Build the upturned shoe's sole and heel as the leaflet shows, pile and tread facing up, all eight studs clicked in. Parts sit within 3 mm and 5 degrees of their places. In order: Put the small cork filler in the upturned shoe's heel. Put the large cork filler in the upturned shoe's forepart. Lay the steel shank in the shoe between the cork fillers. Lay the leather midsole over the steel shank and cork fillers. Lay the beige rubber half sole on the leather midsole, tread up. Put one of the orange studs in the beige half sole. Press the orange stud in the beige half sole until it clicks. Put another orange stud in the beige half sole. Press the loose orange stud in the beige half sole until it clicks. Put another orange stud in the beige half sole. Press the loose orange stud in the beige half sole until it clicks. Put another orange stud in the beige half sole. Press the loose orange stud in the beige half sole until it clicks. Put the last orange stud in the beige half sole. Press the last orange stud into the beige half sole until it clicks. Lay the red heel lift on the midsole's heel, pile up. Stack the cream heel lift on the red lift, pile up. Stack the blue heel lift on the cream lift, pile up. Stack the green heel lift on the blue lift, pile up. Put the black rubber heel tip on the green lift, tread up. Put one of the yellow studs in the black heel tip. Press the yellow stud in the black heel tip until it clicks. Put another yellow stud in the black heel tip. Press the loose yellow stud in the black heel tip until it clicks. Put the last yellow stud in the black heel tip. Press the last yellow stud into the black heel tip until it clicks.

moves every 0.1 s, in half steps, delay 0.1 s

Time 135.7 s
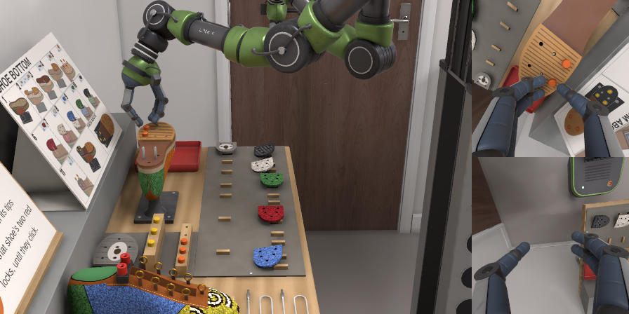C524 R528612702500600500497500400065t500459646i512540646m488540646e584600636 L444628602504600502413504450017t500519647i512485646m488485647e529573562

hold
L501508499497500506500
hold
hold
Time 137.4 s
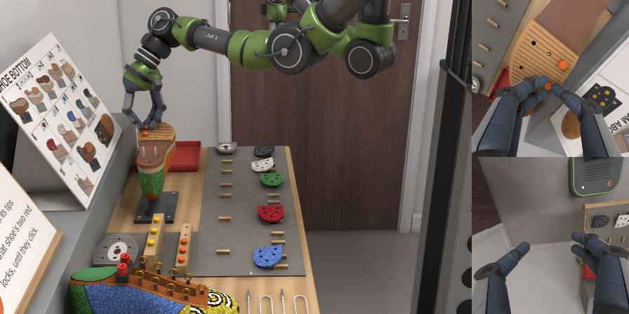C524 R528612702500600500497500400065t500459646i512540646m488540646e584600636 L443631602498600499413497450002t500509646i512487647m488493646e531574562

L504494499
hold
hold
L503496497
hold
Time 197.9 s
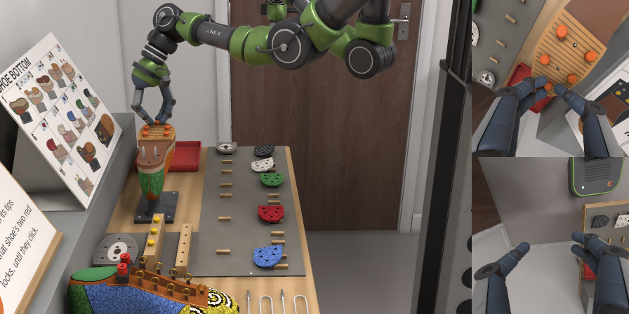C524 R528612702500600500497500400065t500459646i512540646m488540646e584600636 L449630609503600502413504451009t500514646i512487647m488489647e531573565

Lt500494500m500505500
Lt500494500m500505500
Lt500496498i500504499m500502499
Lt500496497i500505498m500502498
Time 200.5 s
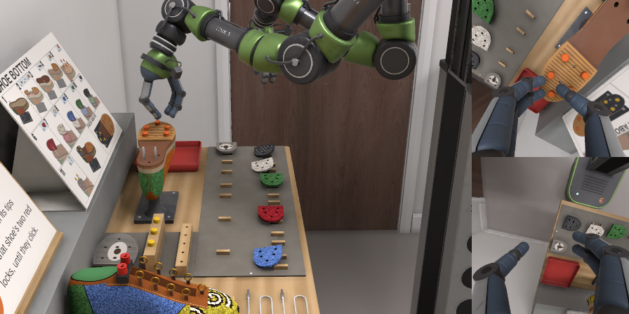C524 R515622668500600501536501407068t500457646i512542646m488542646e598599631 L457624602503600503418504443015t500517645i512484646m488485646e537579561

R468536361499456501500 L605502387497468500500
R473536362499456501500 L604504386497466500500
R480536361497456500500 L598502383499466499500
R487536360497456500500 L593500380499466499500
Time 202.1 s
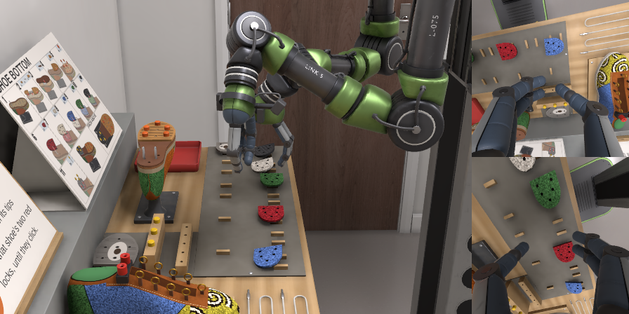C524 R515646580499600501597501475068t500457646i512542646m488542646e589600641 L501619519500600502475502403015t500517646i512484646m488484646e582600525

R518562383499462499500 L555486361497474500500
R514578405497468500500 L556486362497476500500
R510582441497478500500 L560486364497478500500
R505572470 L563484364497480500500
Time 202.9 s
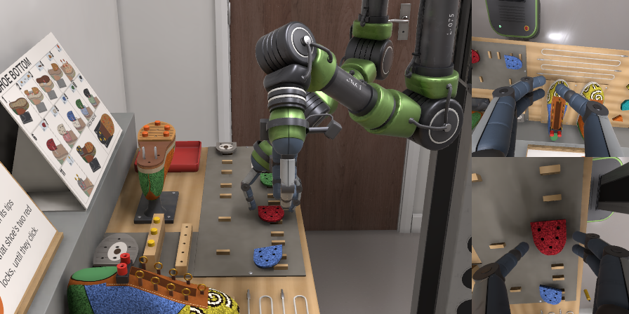C524 R517663560500600500600500499068t500457646i512542646m488542646e582600632 L520615476500600502499502400015t500517646i512484646m488484646e588600526

L560488395497492500500
L547490419
L531494451496496499500
L516496476
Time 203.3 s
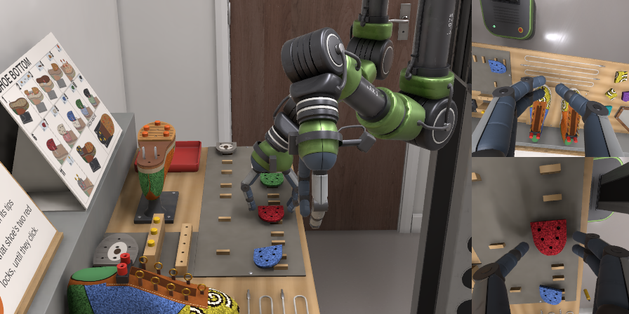C524 R517664560500600500600500499068t500457646i512542646m488542646e582600632 L529613460499600502504502400015t500517646i512484646m488484646e585600525

hold
hold
hold
hold
hold
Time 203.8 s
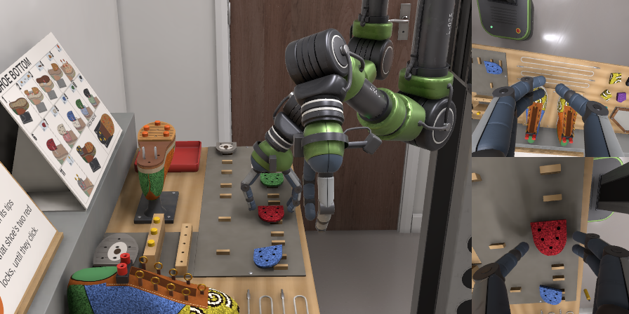C524 R517664560500600500600500499068t500457646i512542646m488542646e582600632 L530613457500600500504500400015t500517646i512484646m488484646e585600525

R501500504 L501498504
R503500506
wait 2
L503498503
hold
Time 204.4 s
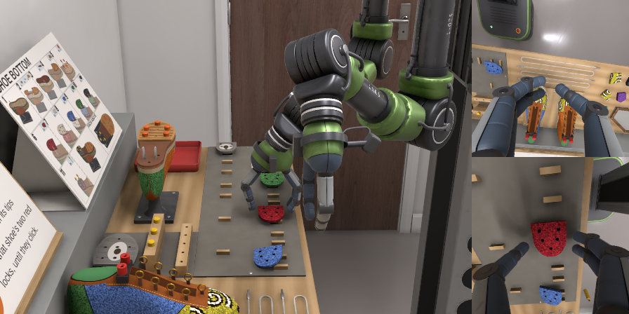C524 R517664560500600500600500499068t500457646i512542646m488542646e582600632 L530613458500600500504500400015t500517646i512484646m488484646e585600525

R501498501
R501500501
R501508501
R501518501
R501526501
R500524500
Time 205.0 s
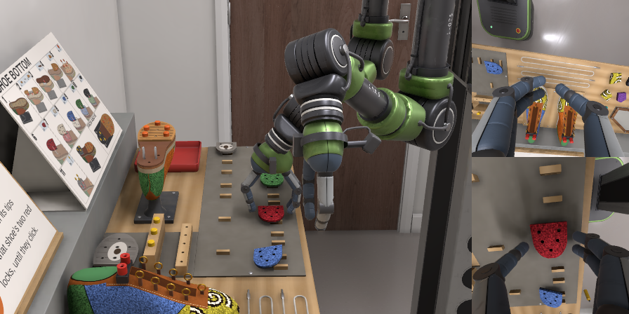C524 R517666560500600500600500499068t500457646i512542646m488542646e582600632 L530613458500600500504500400015t500517646i512484646m488484646e585600525

R500518500
hold
hold
hold
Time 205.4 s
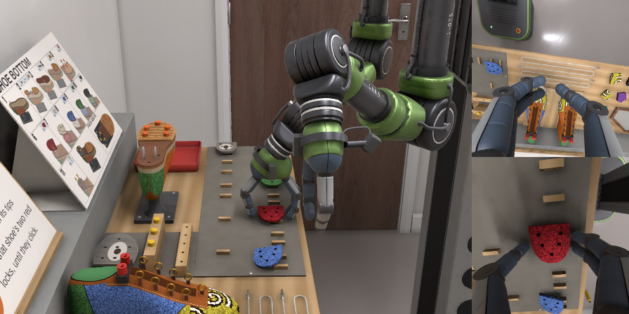C524 R517668560500600500600500499068t500457646i512542646m488542646e581600631 L530613458500600500504500400015t500517646i512484646m488484646e585600525

hold
Rt500505500i500495500m500495500
hold
Rt500505500i500495500m500495500
Rt500505500i500495500m500495500
Rt500505500i500495500m500495500
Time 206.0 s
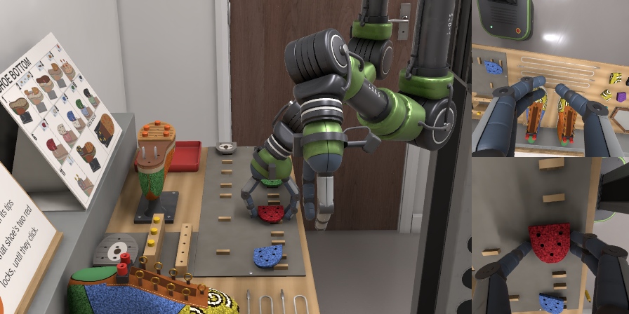C524 R517668560500600500600500499060t500461646i512538646m488538646e581600631 L530613458500600500504500400015t500517646i512484646m488484646e585600525

Rt500505500i500495500m500495500
Rt500500499i500501500m500495500
Rt500502499i500499500m500499500
Rt500505499i500496500m500498500
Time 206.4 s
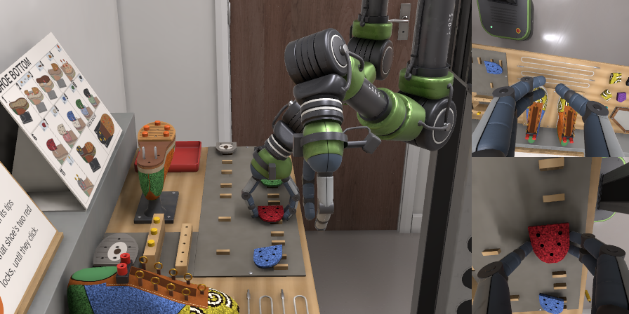C524 R517668560500600500600500499054t500464646i512536647m488534647e581600631 L530613458500600500504500400015t500517646i512484646m488484646e585600525

Rt500506499
R501484501
R501460501m500497499
R491432503t500504500i500496499
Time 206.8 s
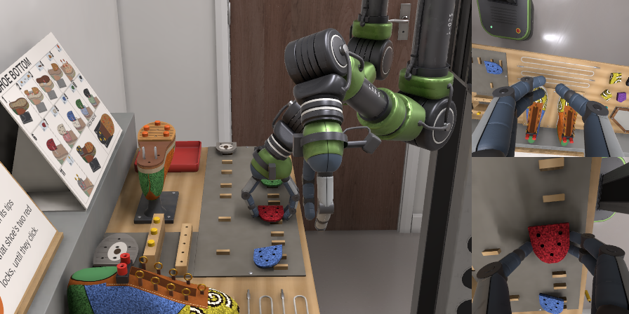C524 R517668560500600500600500499054t500465645i512536647m488534647e581600631 L530613458500600500504500400015t500517646i512484646m488484646e585600525

R477410502
R456398503
R433390503
R418388504
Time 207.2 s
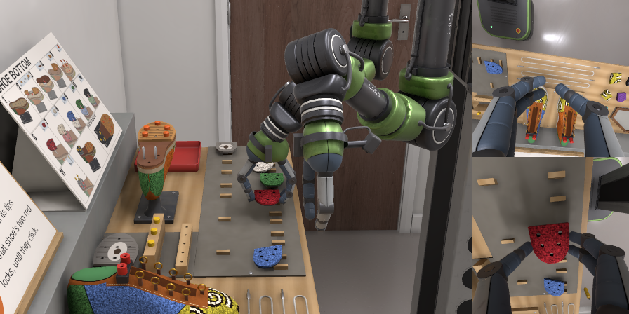C524 R514656560500600500600500499053t500465645i512535647m488534646e581600631 L530613458500600500504500400015t500517646i512484646m488484646e585600525

R411386506
R407388507
R404390507
R395402507
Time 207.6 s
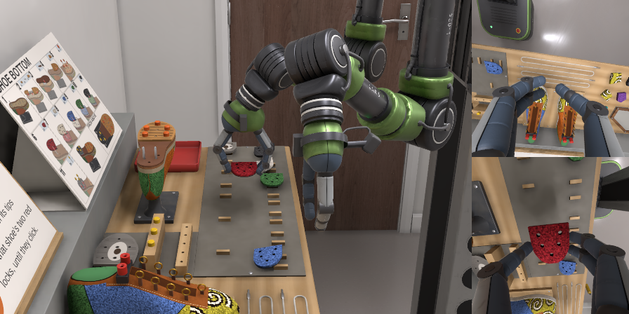C524 R500638560500600500600500499053t500465645i512535646m488534646e574599624 L530613458500600500504500400015t500517646i512484646m488484646e585600525

R385416505
R374442505501500501500
R363466505
R360486505
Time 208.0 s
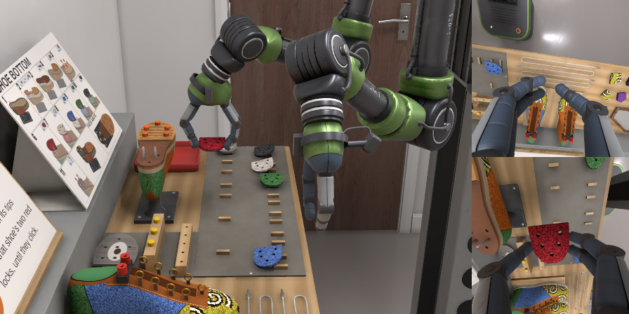C524 R482625561500600500600500499053t500465645i512535646m488534646e561595615 L530613458500600500504500400015t500517646i512484646m488484646e585600525

R360498505
R375504506
R399506505
R432504504
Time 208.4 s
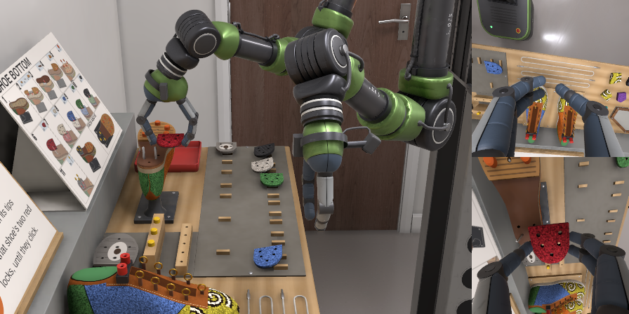C524 R460623561501600501600499499053t500465645i512535646m488534646e546588609 L530613458500600500504500400015t500517646i512484646m488484646e585600525

R465502504
hold
hold
R501498501
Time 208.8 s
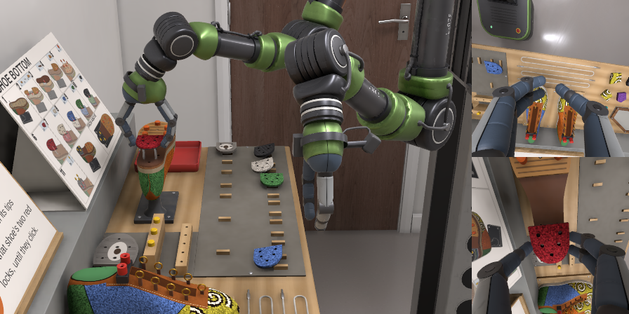C524 R451624561500600501600500499053t500465645i512535646m488534646e540585607 L530613458500600500504500400015t500517646i512484646m488484646e585600525

hold
R501500501
R501502501501500499500
R501506501503502497500
R503506500
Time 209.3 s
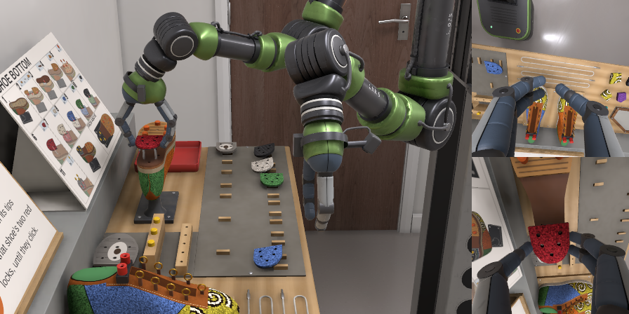C524 R451624561500600501600500499053t500465645i512535646m488534646e540585607 L530613458500600500504500400015t500517646i512484646m488484646e585600525

R503508500
R503508503
R503510503
R501508504
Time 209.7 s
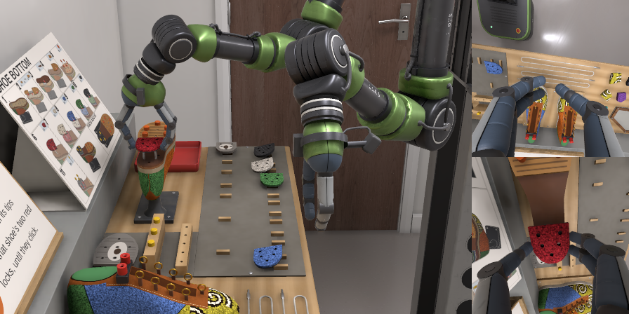C524 R451626561501600502600499499053t500465645i512535646m488534646e540584606 L530613458500600500504500400015t500517646i512484646m488484646e585600525

hold
R501502501
R504502501
hold
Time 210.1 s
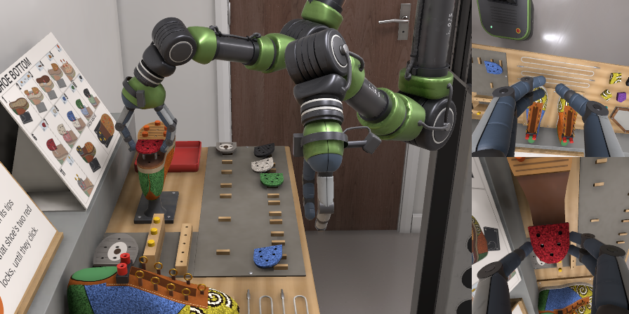C524 R451627561501600502600499498053t500465645i512535646m488534646e540584607 L530613458500600500504500400015t500517646i512484646m488484646e585600525

R504502501
R501500501
hold
hold
R501510501
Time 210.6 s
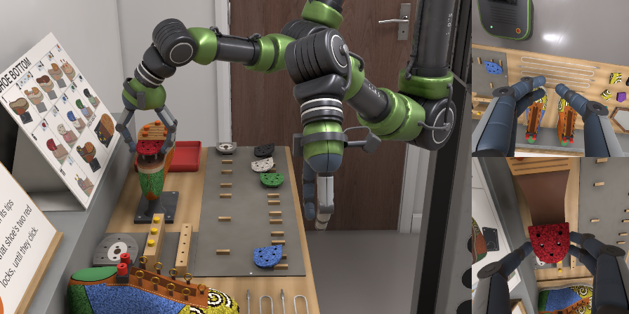C524 R451627561501600502600499498053t500465645i512535646m488534646e540584607 L530613458500600500504500400015t500517646i512484646m488484646e585600525

R501522501
R503532503
R503532503
R503522503
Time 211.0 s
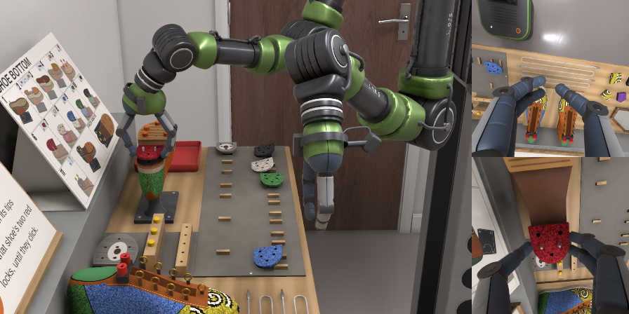C524 R451631561501600502600499498053t500465645i512535646m488534646e540585607 L530613458500600500504500400015t500517646i512484646m488484646e585600525

R501512501
hold
hold
hold
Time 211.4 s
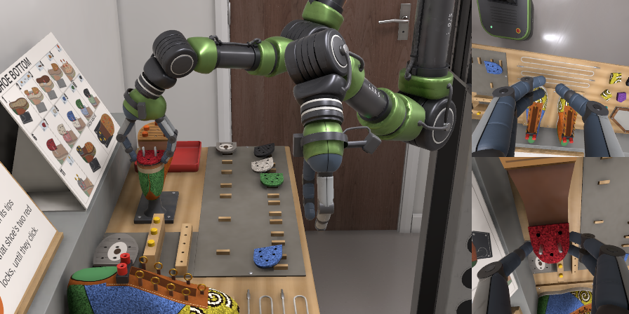C524 R451633561501600502600499498053t500464646i512536647m488534646e540585607 L530613458500600500504500400015t500517646i512484646m488484646e585600525

Rt500503500i500497500m500498500
Rt500501500i500499500m500499500
Rt500499500i500501500m500501500
Rt500498500i500502500m500502500
Rt500497500i500504500m500504500
Rt500496500i500505500m500505500
Rt500494500i500505500m500507500
hold
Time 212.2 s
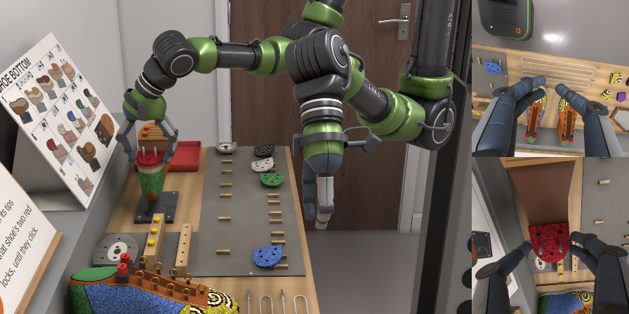C524 R451633561501600502600499498061t500461646i512540647m488538646e540585607 L530613458500600500504500400015t500517646i512484646m488484646e585600525

hold
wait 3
R503492503
R503468503
R506438503
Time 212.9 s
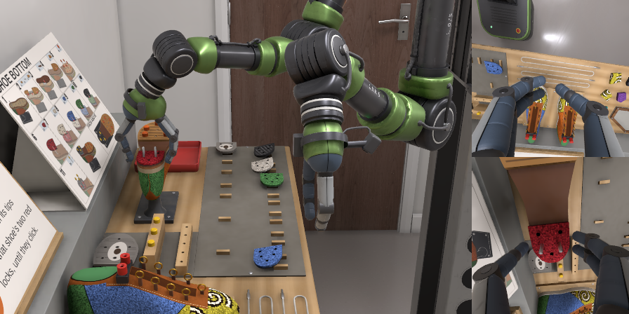C524 R451633561501600502600499498068t500457646i512542647m488542646e540585607 L530613458500600500504500400015t500517646i512484646m488484646e585600525

R520412509
R541406519
R576430535500498497500
R604462550
